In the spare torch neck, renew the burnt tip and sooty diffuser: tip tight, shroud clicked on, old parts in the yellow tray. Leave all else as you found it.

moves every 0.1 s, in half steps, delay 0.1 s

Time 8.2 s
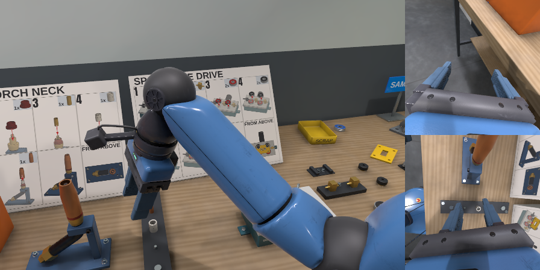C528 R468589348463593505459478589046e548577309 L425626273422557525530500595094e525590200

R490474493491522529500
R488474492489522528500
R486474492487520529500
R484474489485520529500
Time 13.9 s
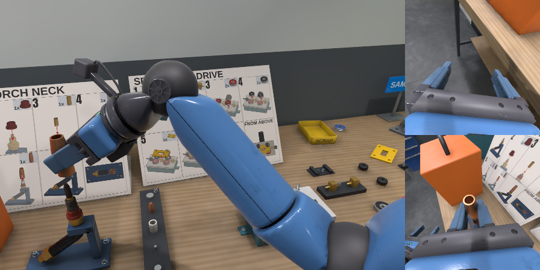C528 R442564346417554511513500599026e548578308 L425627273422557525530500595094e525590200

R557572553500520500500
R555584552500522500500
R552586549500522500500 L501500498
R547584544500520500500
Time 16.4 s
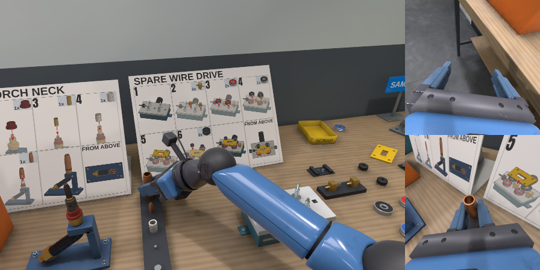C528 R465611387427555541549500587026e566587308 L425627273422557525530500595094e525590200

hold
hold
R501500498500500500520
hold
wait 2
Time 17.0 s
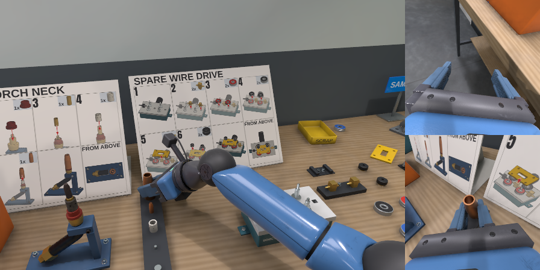C528 R465611387427555541549500587026e566587308 L425627273422557525530500595094e525590200

hold
hold
R502498499
R512490495
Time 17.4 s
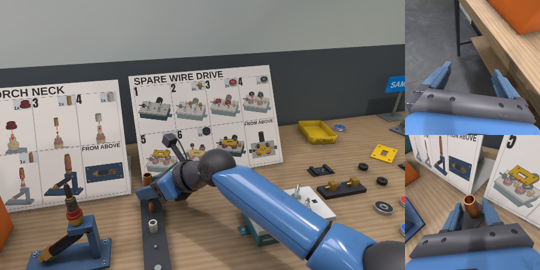C528 R465611387427555541549500587046e566587308 L425627273422557525530500595094e525590200

R522480488
R535464473498500493500
R539448460494498486500
R522434448488494478500
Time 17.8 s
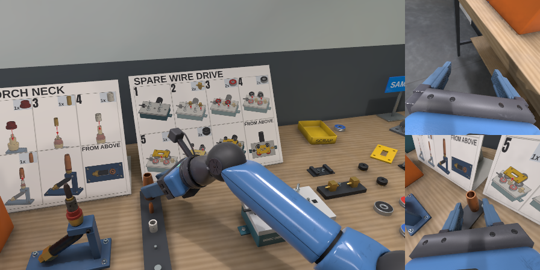C528 R471606382429558541549499587046e569589305 L425627273422557525530500595094e525590200

R501426442486490471500
R484428443485488468500
R472436448483488466500
R466442452485488466500
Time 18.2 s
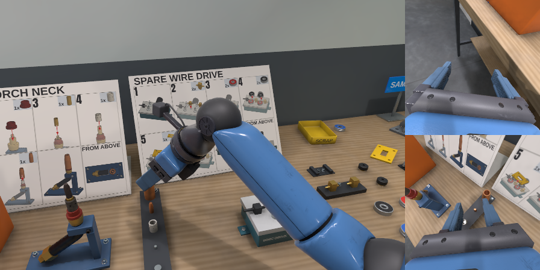C528 R470589369443577527542499591046e558583310 L425627273422557525530500595094e525590200

R464446454486488464500
R462448453486488464500
R459448454487488467500
R457452456489486467500
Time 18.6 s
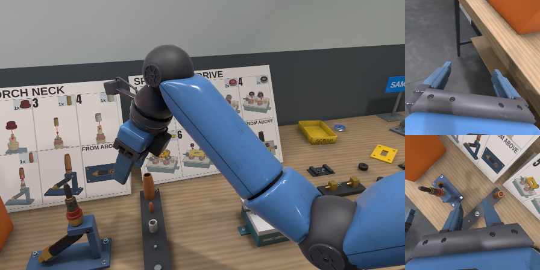C528 R462579360460591516534499594046e544572315 L425627273422557525530500595094e525590200

R453454455491486468500
R444456452492486470500
R440462451495486475500
R449478460494490477500
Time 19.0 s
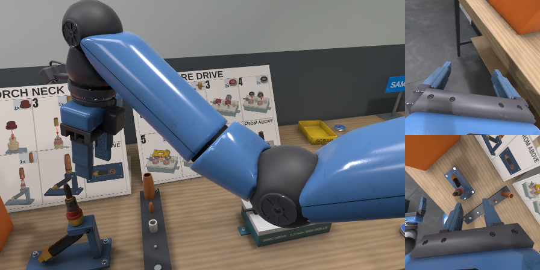C528 R449569349483598505522499597046e522549315 L425627273422557525530500595094e525590200

R465496471492492477500
R477524480494494479500
R481546486496496484500
R490548493498498491500
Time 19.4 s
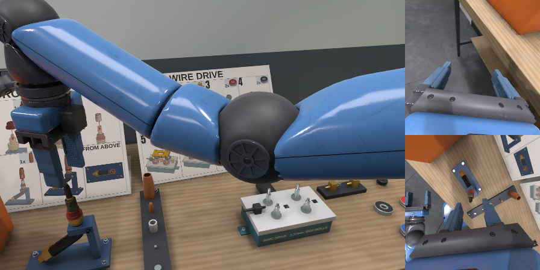C528 R443573344499600500518500598046e515534314 L425627273422557525530500595094e525590200

R497538497
R500526500
R500516500
R502508501
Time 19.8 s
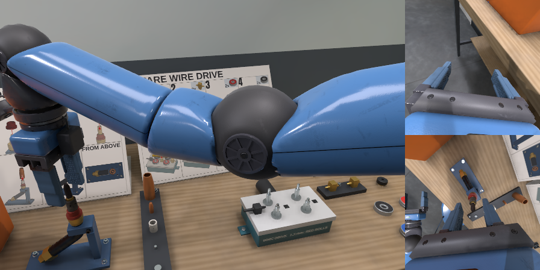C528 R442579344501600500518500598046e515534314 L425627273422557525530500595094e525590200

hold
hold
hold
R500500500500500500460
R500500500500500500460
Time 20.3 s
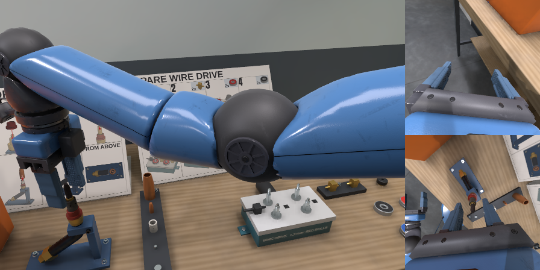C528 R442580344500600500518500598046e515535314 L425627273422557525530500595094e525590200

R500498500500500500460
R500498500500500500460
hold
hold
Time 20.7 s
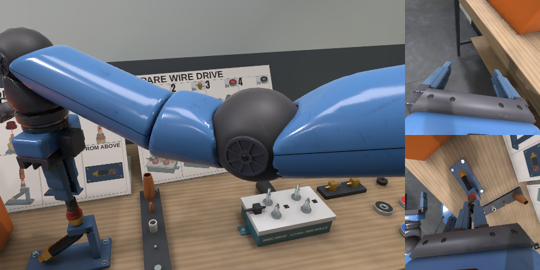C528 R442580344500600500518500598010e515535314 L425627273422557525530500595094e525590200

hold
hold
R501500498500474500500
R501500498500430500500
R501500498500400500500
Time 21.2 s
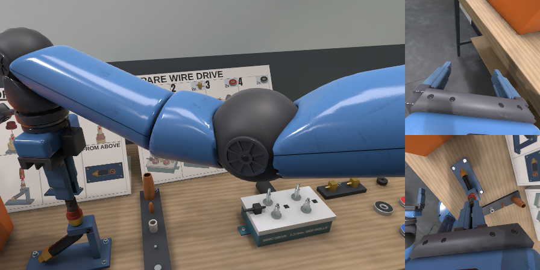C528 R442580344500600500493500600009e515535314 L425627273422557525530500595094e525590200

R500500500500392500500
R500500500498390499500
R500500500498390499500
R500500500500390500500
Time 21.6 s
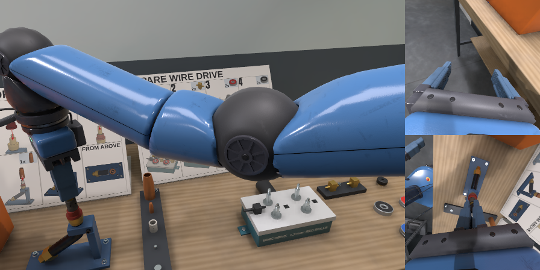C528 R442580344500600500429501570009e515535314 L425627273422557525530500595094e525590200

R500500500500390500500
R500500500500390500500
R500500500500390500500
R500500500500390500500
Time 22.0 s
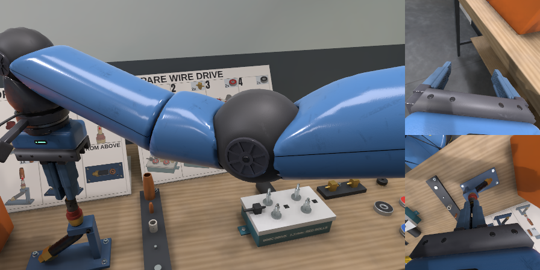C528 R443580344500600500400500494009e515535314 L425627273422557525530500595094e525590200

R500500500500390500500
R498500499500390500500
R498500499500390500500
R498500499500390500500
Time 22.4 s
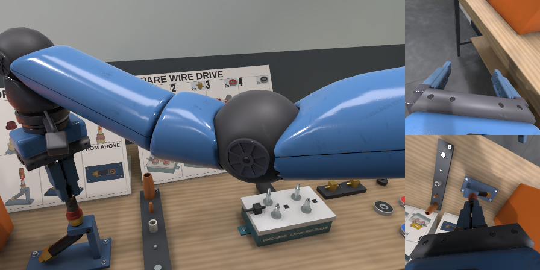C528 R443580344500600500438500422009e515535314 L425627273422557525530500595094e525590200

R498500499500390500500
R498500499500390500500
R498500499500390500500
R498500499500390500500
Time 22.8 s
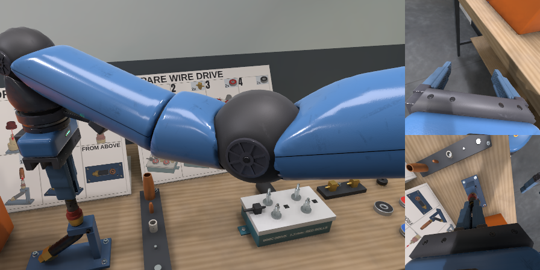C528 R443580344500600500527500404009e515535314 L425627273422557525530500595094e525590200

R498500499500390500500
R498500499500390500500
R499500498500390500500
R499500498500392500500
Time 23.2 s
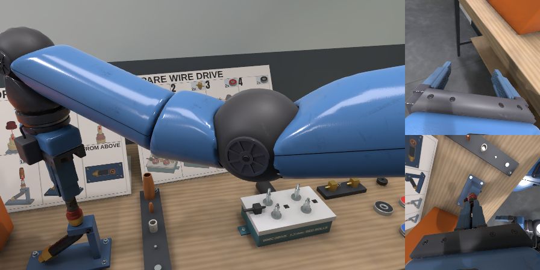C528 R443580344500600500584500446009e515535314 L425627273422557525530500595094e525590200

R499500498500390500500
R499498498500390500500
R499498498500390500500
R499498498500390500500
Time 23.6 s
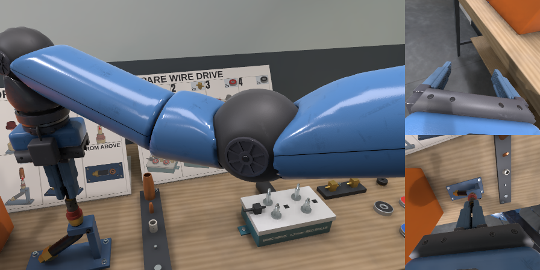C528 R443580344500600500597500526009e515535314 L425627273422557525530500595094e525590200

R499500498500390500500
R499500498500416500500
R501500498500460500500
hold
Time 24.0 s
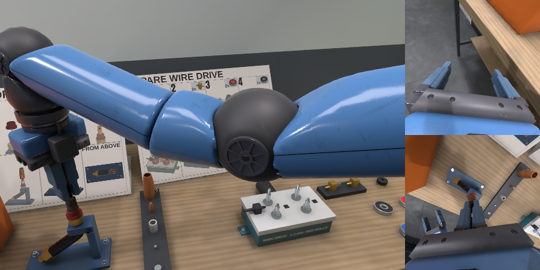C528 R442580344500600500558500581009e515535314 L425627273422557525530500595094e525590200

R501500498500498500500
hold
hold
R501500498500502500514
R501500498500502500510
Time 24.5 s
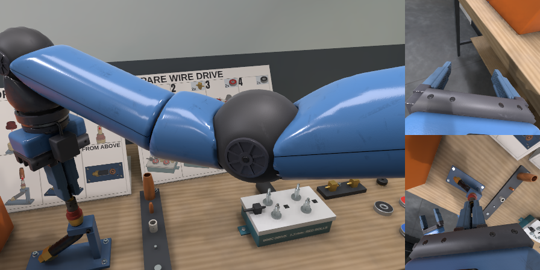C528 R442580344500600500556500583009e515535314 L425627273422557525530500595094e525590200

hold
hold
R500498500500524500500
R500498500500568500500
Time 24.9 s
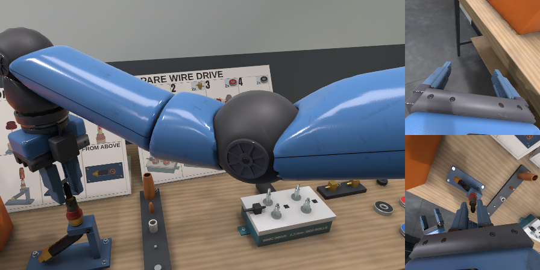C528 R442580343500600500557500582023e515535314 L425627273422557525530500595094e525590200

R499498502500600500500
R500500500500610500500
R500500500500610500500
R500500500500608500500
